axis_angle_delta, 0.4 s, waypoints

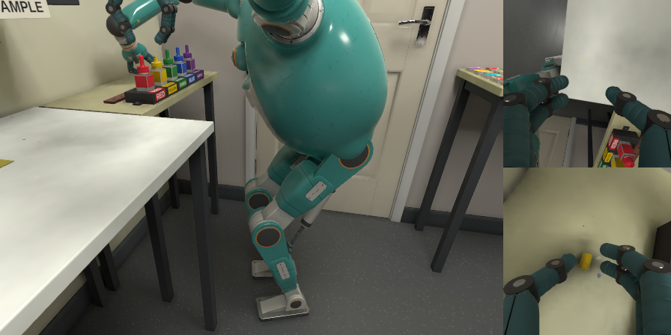R 513 -406 831, -16 -62 -76, -96 -7 26, 27, tips 0 -21 146, 12 23 147, -12 23 147. L 355 249 1015, 0 0 -100, 98 -17 0, 42, tips 0 30 146, 12 -29 147, -12 -29 146. Base. Camera 217 886 1056, -9 -88 -46, -100 10 1

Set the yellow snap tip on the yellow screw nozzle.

right position: -0.2 -0.4 -1.0; rotation: 0.57 -0.35 -0.74 0.1; gripper: 1.7; thumb: 0.0 0.2 0.0; index: 0.0 -0.5 0.0; middle: 0.0 -0.5 0.0
left position: 0.0 0.0 0.0; rotation: -0.01 -0.32 0.95 0.3; gripper: 4.3; thumb: 0.0 0.0 0.0; index: 0.0 -0.1 0.0; middle: 0.0 -0.1 0.1
base: -0.1 0.0 0.0
